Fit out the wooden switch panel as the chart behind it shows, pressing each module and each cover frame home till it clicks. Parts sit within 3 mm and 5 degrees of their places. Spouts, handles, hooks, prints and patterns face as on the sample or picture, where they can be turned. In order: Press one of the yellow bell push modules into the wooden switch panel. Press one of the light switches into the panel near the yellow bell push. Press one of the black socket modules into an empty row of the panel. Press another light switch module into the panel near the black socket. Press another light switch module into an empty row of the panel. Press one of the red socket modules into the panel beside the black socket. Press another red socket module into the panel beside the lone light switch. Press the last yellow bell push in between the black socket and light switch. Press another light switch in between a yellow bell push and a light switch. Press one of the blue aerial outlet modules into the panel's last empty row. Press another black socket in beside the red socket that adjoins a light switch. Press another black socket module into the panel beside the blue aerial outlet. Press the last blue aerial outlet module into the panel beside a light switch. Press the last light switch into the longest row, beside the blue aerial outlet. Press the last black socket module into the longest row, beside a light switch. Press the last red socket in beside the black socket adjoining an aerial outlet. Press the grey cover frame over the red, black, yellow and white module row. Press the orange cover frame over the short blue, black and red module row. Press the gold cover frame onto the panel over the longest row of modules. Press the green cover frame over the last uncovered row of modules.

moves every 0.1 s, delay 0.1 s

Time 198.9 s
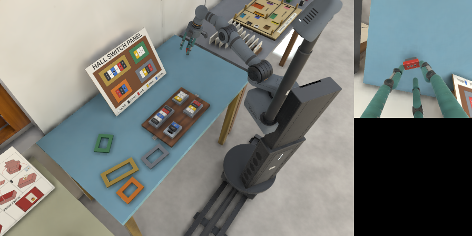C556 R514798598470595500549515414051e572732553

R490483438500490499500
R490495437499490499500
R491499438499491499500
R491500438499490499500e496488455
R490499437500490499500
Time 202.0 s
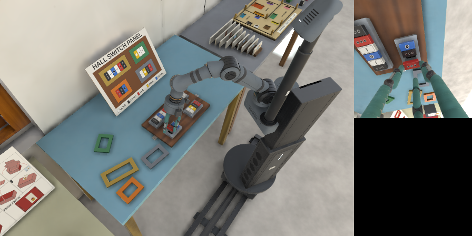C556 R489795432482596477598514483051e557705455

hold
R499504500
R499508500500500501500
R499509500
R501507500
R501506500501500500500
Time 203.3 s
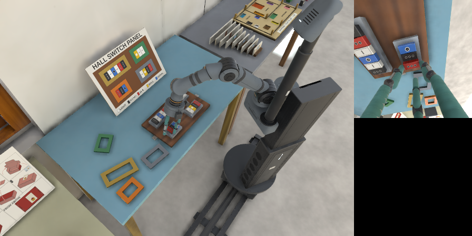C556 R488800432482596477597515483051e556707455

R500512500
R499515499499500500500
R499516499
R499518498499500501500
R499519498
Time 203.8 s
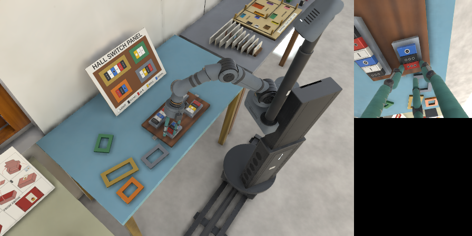C556 R488803432481595477597515483051e555708455

R498522498
hold
R499516498
R499509499500500498507
R500504499501500498500
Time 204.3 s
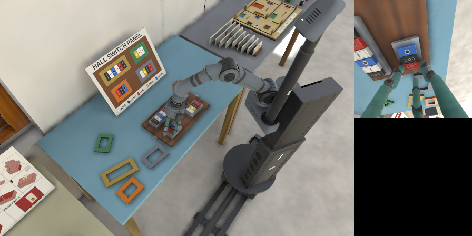C556 R488803432479595476597517482051e555708455

R500500500501499498510
R500499500
hold
hold
R500501500
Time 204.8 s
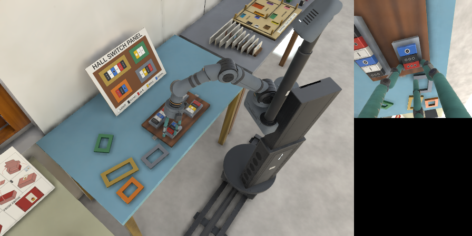C556 R488803432482596477598515483061e555708455

hold
hold
R498494496499501500540
R494489491498501501540
R486489479497502503540
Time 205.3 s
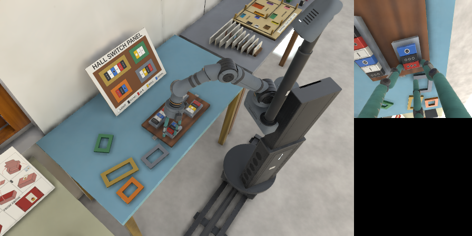C556 R488802431482596477597514483063e555708455

R479492467495504505540
R474496458493504506534
R471498455493504507500
R471503456493505507500
R472507457493505507500
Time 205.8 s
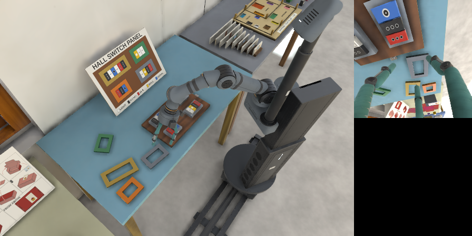C556 R477798413472591469595520475103e552714448

R477512464494504506500
R482516473495503505500
R489513486497502504500
R496508495
R499504500
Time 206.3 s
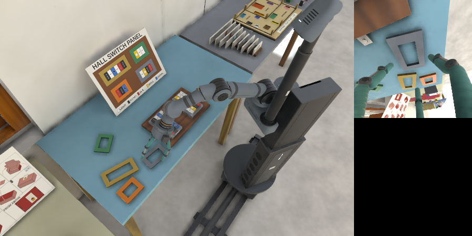C556 R466805397463585463591526467111e548726441

R500503500
hold
R500502500
hold
hold
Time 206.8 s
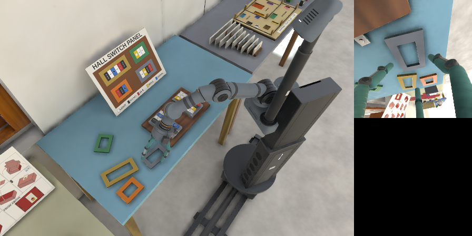C556 R466806397462585463590526467111e548726441

hold
R500502500
R501504499
R501508499
R501511499
R500509500
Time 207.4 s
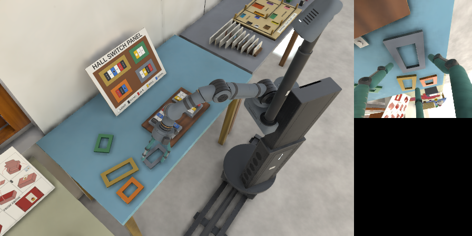C556 R467808396462585463591526467111e548727440

R500506500500499500475
hold
R500502500
hold
hold
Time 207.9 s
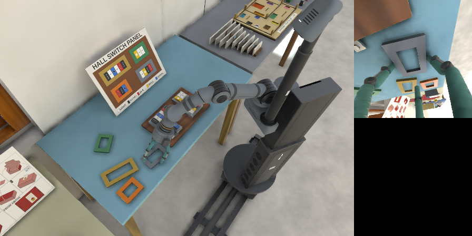C556 R467811396462585463591526467099e547728440

hold
R501493501
R503482505
R512466518
R523457532500499500500
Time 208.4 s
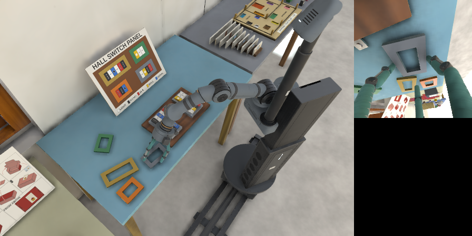C556 R467808397462585463591527467097e548725441

R532466543500497499500e522449530
R536481550500497499500e521456535
R536493552500497499500
R538498552500497498500
R539500551500497498500
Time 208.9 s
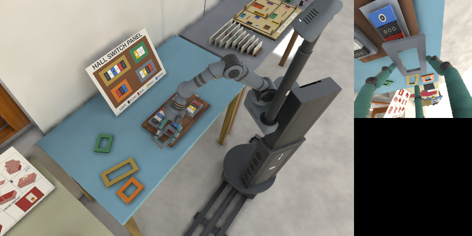C556 R485793423462584461592527471097e562697460

R538500552501497499500
R537501552500497499500
R537501552500497498500
R538501552500497499500
R538502552500497499500
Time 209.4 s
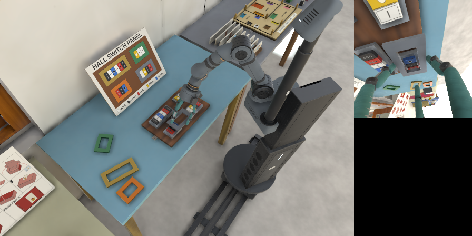C556 R505793451465584460593527475097e573688477

R536507550500497499500e513496529
R533511545
R524510531500499499500
R513506518501499499500
R506504508
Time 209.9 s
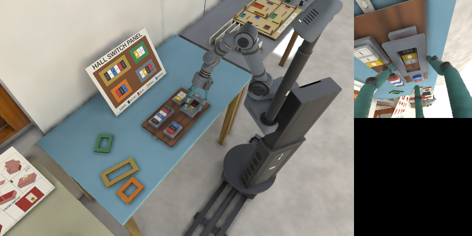C556 R520796472466584458594527478097e577687488

hold
R500501500
R500501500
R500501500
hold
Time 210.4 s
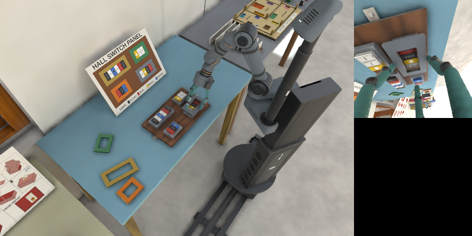C556 R522797474467585458594527479097e577687490

hold
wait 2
R499501499
R498502498
R498503498
R499503499501500500500
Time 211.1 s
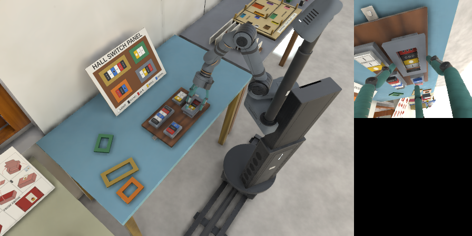C556 R521798473467585458594527479097e576688490

R500504500
R500505500
R500504500
hold
hold
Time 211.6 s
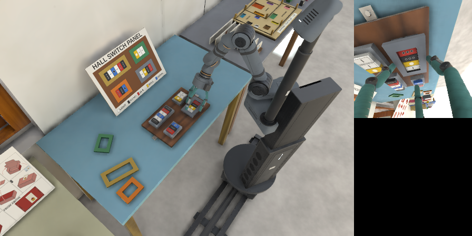C556 R521800473467585459594527479097e575689490

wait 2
R500503500
R500507500
R500509500
R499509499499500501500
R499508498
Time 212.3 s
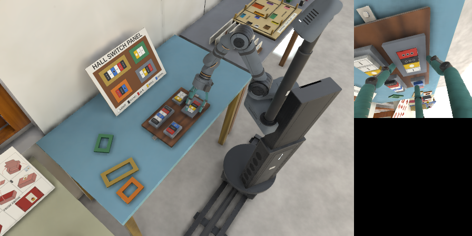C556 R521802473467585459594527479097e573690491

R498510498
R498511497
hold
R498508498
R499505499500500499506
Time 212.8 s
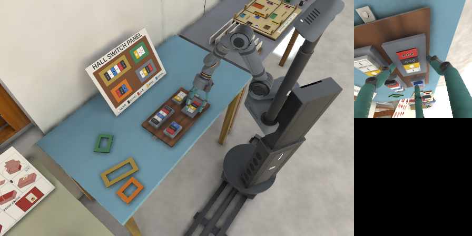C556 R521802473466584459594527479097e573690491

R499502499
R500500500500500499510
hold
hold
hold
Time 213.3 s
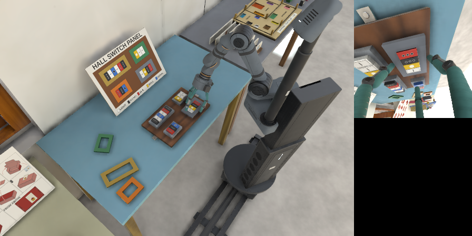C556 R521802473467585459594526479108e573690491

hold
R499491500
R499482500
R500478500
R501479500
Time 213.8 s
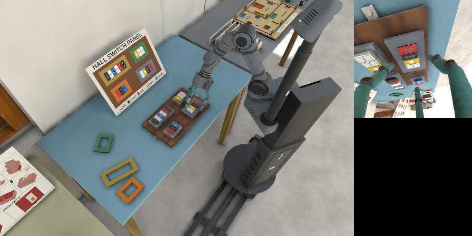C556 R521797473467585459594526479108e576688490

R500488500
hold
hold
R500500500
hold
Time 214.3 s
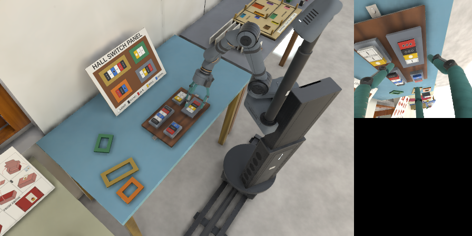C556 R521793473467585459594526479108e580685488

B498503501
B495508501
B491515500
B488521500
B484528501
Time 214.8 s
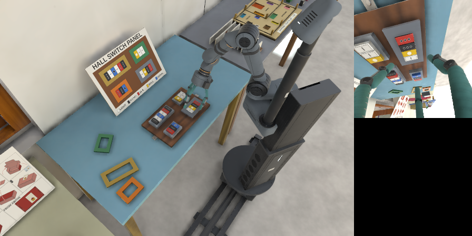C556 R518793469467585459594526479108e578685485

B481533501
B479538501
B476542501
B473546501
B471551501
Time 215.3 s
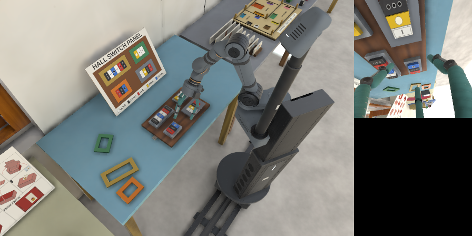C556 R503793451467585459594526479108e564685468

B470554501
B468556501
B466559501
B466561501
B465562502
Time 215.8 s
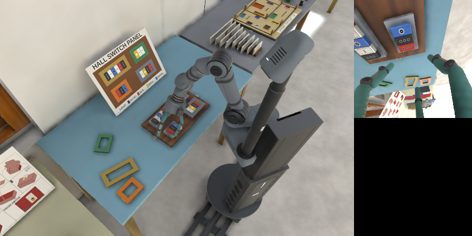C556 R481793422467585459594526480108e542685441

B464563502
B465562501
B466560501
B466560501
B468559502
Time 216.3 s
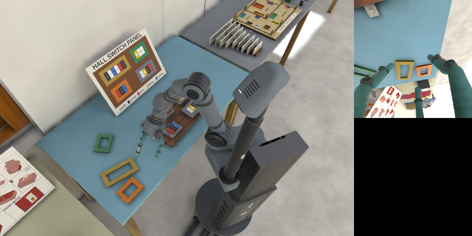C556 R457793391468585459594526480108e518685410

B469556502
B471552501
B474548501
B475544501
B478539501
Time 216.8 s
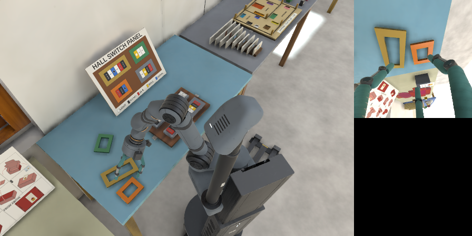C556 R434793362468585458595526481108e493685379

B482534501
B484529500
B487523500
B491518500
B494511501
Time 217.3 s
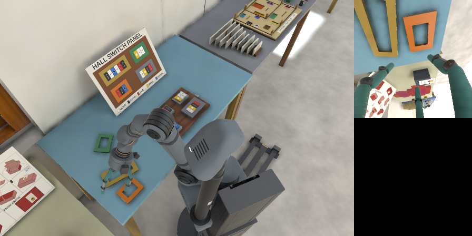C556 R424793349468585458595526481108e483685367

B497505500
hold
hold
hold
hold
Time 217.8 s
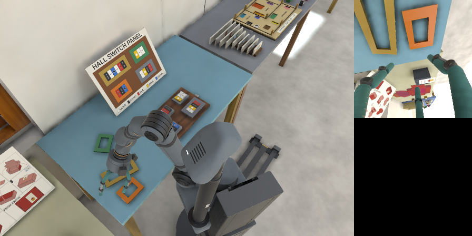C556 R422793348468585458595526481108e481685364

R502497499501500499503
R507494500503501497500
R515495499508501493500
R522500498512502490500
R525509499514503489500
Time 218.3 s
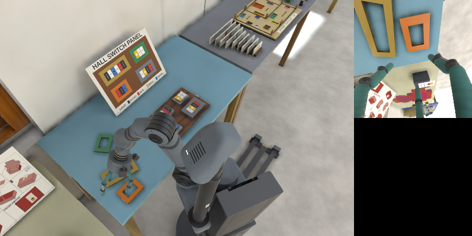C556 R427791348474590466596521482111e485683361

R526518500514503489500
R518524500510502491500
R510527500506501494500
R505527501503500497500
R502523501
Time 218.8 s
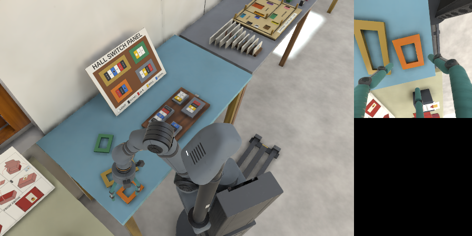C556 R437803348487598484598510481111e483684353

R502515500
R501508500
R500504500
R500503500
hold
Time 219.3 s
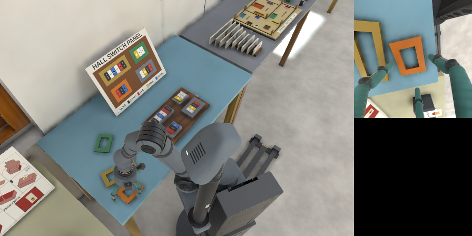C556 R437809348487598484598510481111e477687354

hold
R500500500
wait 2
R499502500
R499505501
R499508501
R500510500
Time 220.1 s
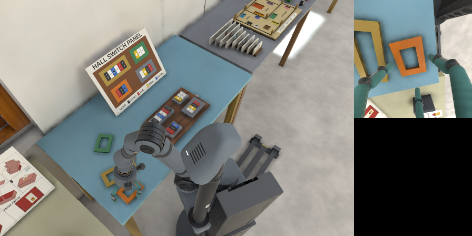C556 R437810348487598484598510481111e476687354

R500509500
R501506500500500500475
R501503500
R500502500
hold
